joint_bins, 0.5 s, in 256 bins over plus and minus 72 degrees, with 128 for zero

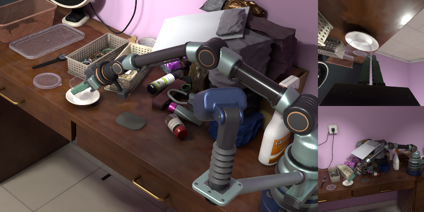R joints -6 70 52 10 -10, 728 82 818, 74 8 -67, -23 96 -13, 5. Camera -311 1000 1737, 50 -65 -57, -76 -65 7

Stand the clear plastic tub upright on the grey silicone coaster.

129 91 193 101 128 0
